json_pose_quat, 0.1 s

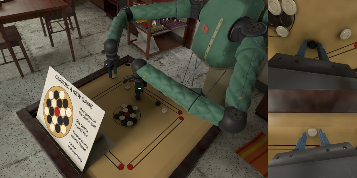R 795 -96 27, 0 0 -100, -81 -59 0, 42. L 718 144 14, 0 0 -100, -32 -95 0, 36. Base. Camera 1083 918 819, -30 -69 -66, -92 38 2
{"right": {"position": [0.795, -0.096, 0.027], "rotation": [0.001, -0.892, 0.451, 0.000], "gripper": 0.042}, "left": {"position": [0.718, 0.144, 0.014], "rotation": [0.000, -0.987, 0.161, -0.002], "gripper": 0.036}, "base": [0.000, 0.000, 0.000]}

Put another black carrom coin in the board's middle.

{"right": {"position": [0.795, -0.097, 0.027], "gripper": 0.041}, "left": {"position": [0.718, 0.143, 0.014], "gripper": 0.023}}
